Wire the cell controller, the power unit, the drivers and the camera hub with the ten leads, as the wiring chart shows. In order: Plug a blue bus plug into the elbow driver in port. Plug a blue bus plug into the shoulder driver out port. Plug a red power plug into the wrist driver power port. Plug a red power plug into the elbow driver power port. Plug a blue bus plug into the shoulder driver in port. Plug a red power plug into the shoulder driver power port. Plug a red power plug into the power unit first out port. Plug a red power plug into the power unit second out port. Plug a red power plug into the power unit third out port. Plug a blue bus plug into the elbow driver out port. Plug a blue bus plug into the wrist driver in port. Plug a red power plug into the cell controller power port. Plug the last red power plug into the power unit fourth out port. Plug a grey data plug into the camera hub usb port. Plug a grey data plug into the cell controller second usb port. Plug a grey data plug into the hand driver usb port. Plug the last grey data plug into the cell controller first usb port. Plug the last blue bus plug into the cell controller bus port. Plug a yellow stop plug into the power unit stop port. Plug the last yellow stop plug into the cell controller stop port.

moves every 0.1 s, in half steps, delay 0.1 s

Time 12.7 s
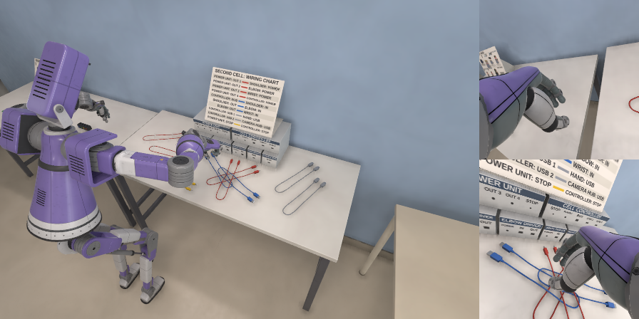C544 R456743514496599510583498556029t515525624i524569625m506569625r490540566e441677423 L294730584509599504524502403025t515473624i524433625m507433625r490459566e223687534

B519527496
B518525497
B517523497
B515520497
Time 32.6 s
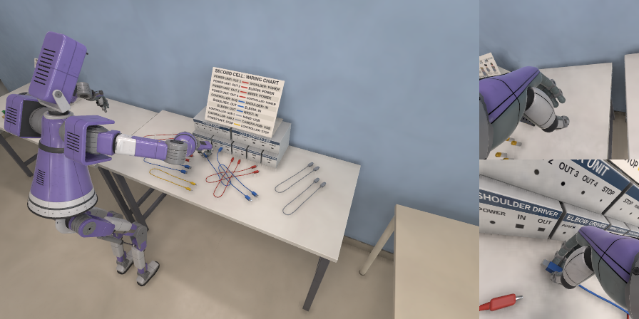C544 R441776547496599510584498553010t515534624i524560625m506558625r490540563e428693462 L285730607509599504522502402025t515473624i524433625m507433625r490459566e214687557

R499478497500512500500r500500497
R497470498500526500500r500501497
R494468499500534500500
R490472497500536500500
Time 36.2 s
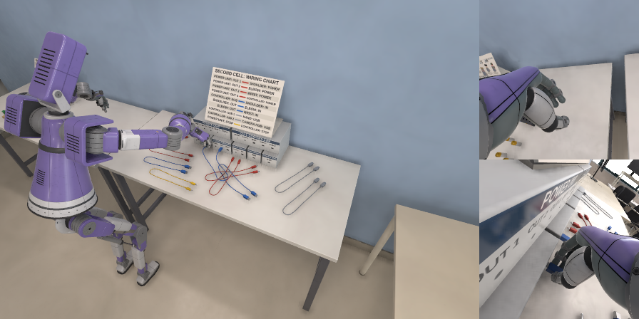C544 R440769561506599508592497462010t514534624i523559625m506558625r490543556e416700495 L285730607509599504522502402025t515473624i524433625m507433625r490459566e214687557

R502498513t504531486m500483491
R502498515t505531486i498485494
R502498515
R500496519
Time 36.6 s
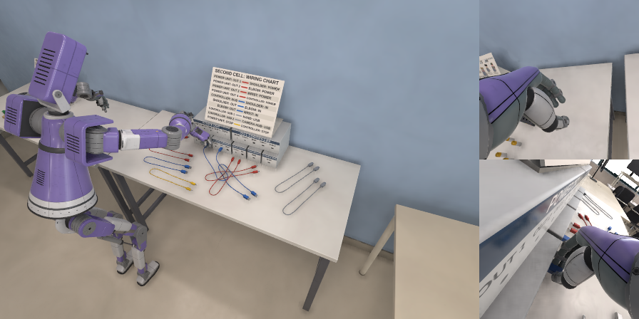C544 R441769562506599508592497461009t513534624i524558625m510558625r490543556e415701496 L285730607509599504522502402025t515473624i524433625m507433625r490459566e214687557

R498496520
R497498521t507532486i497487495m495482491
R494498522
R493498519t510531486
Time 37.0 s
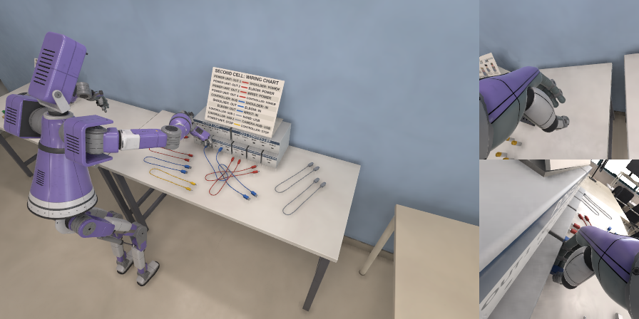C544 R442769563506599508592497461009t510535624i523559625m504558625r490543556e414701498 L285730607509599504522502402025t515473624i524433625m507433625r490459566e214687557

R494498515i498485494m503483491
R494498515
hold
R494500515
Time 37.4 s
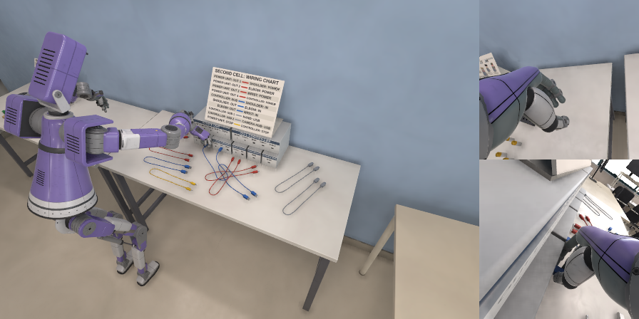C544 R441769564507599508592497461009t510535624i523559625m500558625r490543556e414701498 L285730607509599504522502402025t515473624i524433625m507433625r490459566e214687557

hold
Rt512531486i498483493
hold
R494498515
R495496516
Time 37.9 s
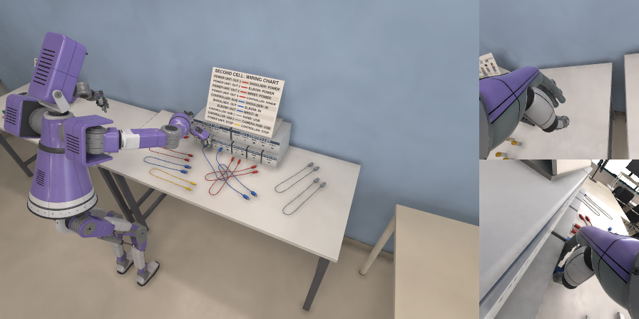C544 R441769564507599508592497461009t511535624i522560625m500558625r490543556e413701498 L285730607509599504522502402025t515473624i524433625m507433625r490459566e214687557

R500492516
R504492516
R510492515
R512494514t507532485m505485492
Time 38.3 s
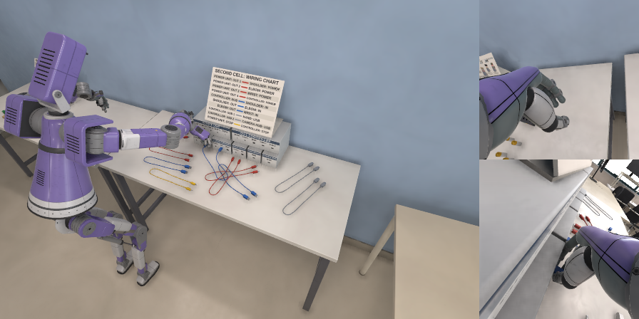C544 R441769564506600507592497461009t511534624i522559625m500557625r490543556e413701498 L285730607509599504522502403025t515473624i524433625m507433625r490459566e214687557

R517496515
R517500515e498490508
R516502516
R510504518
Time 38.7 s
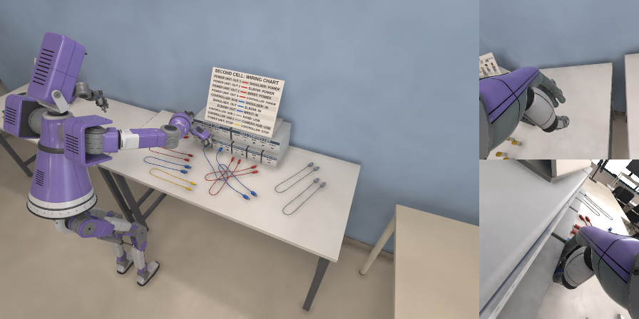C544 R442769564507599508592497461008t510534624i522557625m508557625r490543556e413700499 L284730607510599504522502403025t515473624i524433625m507433625r490459566e214687557

R507508520
R501508522
R496506523
R492502525
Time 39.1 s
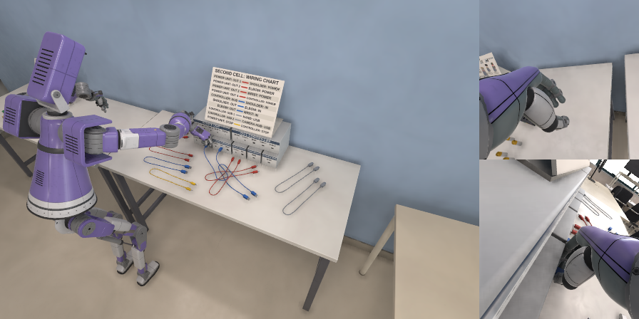C544 R442769564508599508591496460008t509534624i522557625m508558625r490543556e413700499 L284730606509599504522502402025t515473624i524433625m507433625r490459566e214687557

R491498527
R495498525
R499496521
R501496522
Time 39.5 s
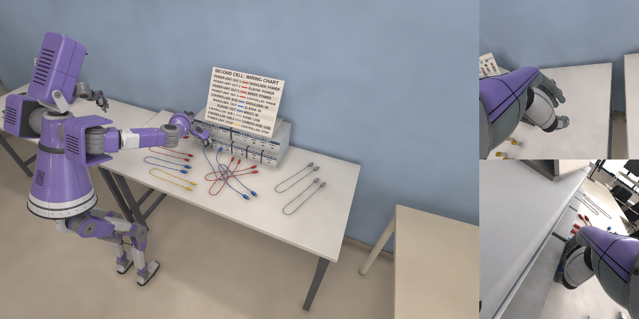C544 R442769564508599508591496459009t510535623i522559625m508559625r490543556e413700499 L285730607509599504522502402025t515473624i524433625m507433625r490459566e214687557

hold
hold
R498498511
R497498501
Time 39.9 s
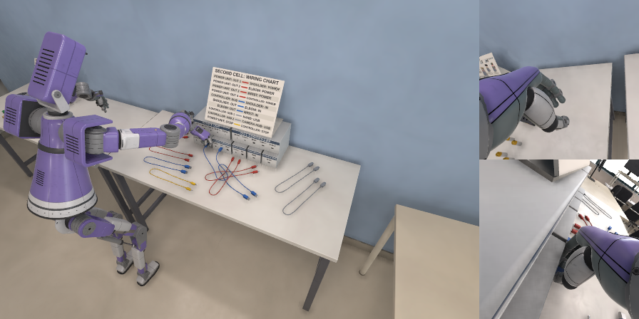C544 R442769564507599509592497460009t511535623i522559625m508558625r490543556e413700499 L285730607509599504522502403025t515473624i524433625m507433625r490459566e214687557

R497500498
R495500497
R495500497
hold
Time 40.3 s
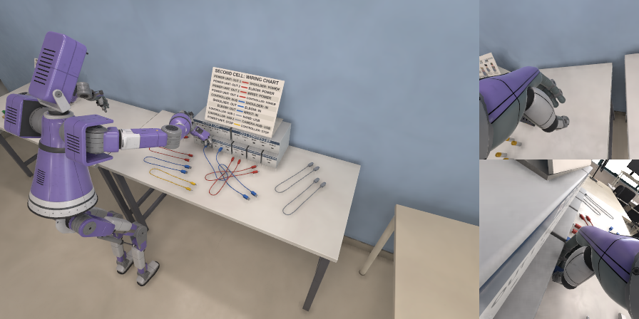C544 R442769564507599509592497461009t512534624i523559625m508558625r490543556e414700497 L285730607509599504522502403025t515473624i524433625m507433625r490459566e214687557

hold
R500500500500500500500
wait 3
R500500500500500500500
hold
hold
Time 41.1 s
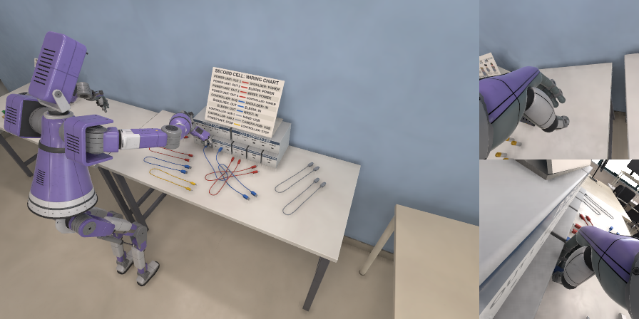C544 R442769564507599510592497461009t512534624i523558625m508558625r490543556e414700497 L285730607509599504522502402025t515473624i524433625m507433625r490459566e214687557

hold
Rt503523491i499489496m498489495
Rt501507498i500497499m499497499
Rt500499500i500501500m500501500
Rt500499500i499501500m500501500
Rt500498500i499502500m500502500
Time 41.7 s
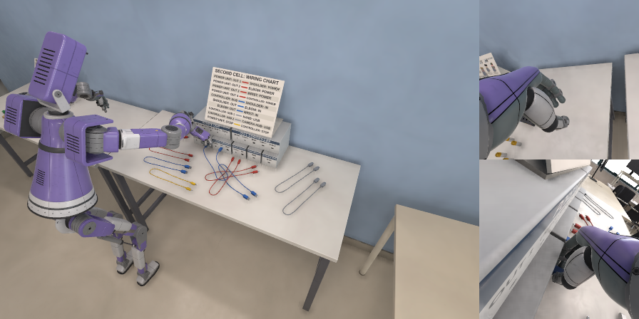C544 R442769564507599510592497461012t512533624i523560625m508560626r490543556e414700497 L285730607509599504522502402025t515473624i524433625m507433625r490459566e214687557

Rt500498500i500502500
Rt500496500i500504500m500504500
Rt500497500i500504500
Ri500504500m501502500
hold
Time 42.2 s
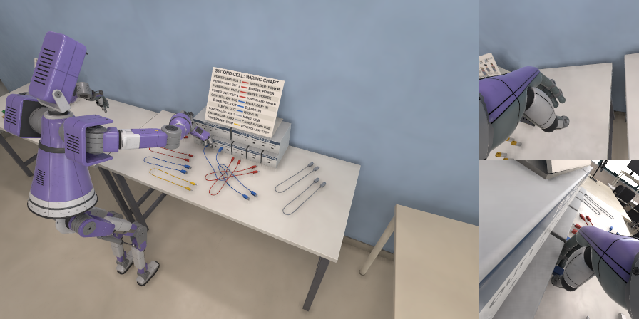C544 R442769564507599510592497461020t512529624i523564625m508564626r490543556e414700497 L285730607509599504522502402025t515473624i524433625m507433625r490459566e214687557

R499500497
R495500492i501500500
R492500486499498502500t501500500i500499500r500500501
R493500489t502500500i500499500m499500499r500499505
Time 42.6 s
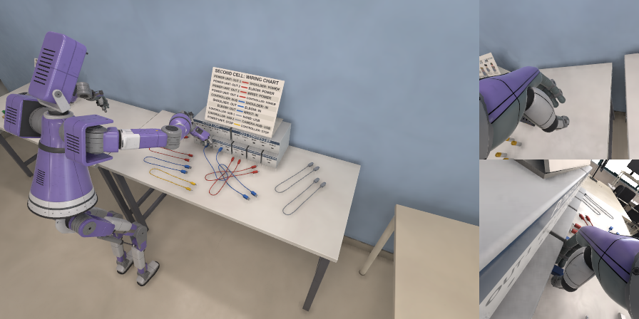C544 R441769563507599510592497461021t512528624i523565625m509564626r490543556e415700495 L285730607509599504522502402025t515473624i524433625m507433625r490459566e214687557

Rt502501500i500499500m498500499r500497506
R500502500t502501500m498500500r500498507
Rr500499505
Rt501502500i501498500m499497500r500500504
